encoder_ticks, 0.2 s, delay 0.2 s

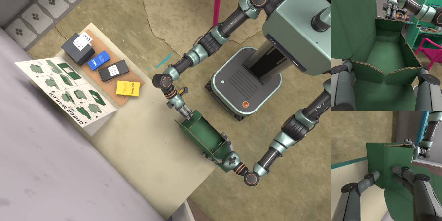R joints 37 7 71 61 -100 -82, 612 -107 936, 6 80 -60, -9 60 79, 29, tips 0 -25 146, 12 19 145, -12 24 147. L joints 39 8 47 81 -94 -2, 608 94 894, 1 -96 -27, -100 -3 5, 123, tips 0 69 147, 12 -71 147, -12 -71 147. Torso joints 690. Base. Camera 793 -78 2337, -9 -9 -99, -72 70 0
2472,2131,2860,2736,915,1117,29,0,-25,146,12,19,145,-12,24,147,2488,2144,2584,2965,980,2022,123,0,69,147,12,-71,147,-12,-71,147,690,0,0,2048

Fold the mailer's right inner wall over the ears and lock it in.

2469,2067,2928,2554,869,1149,35,0,-25,146,12,32,149,-12,23,147,2487,2140,2587,2963,982,2026,108,0,58,151,12,-61,151,-12,-60,150,690,0,0,2048
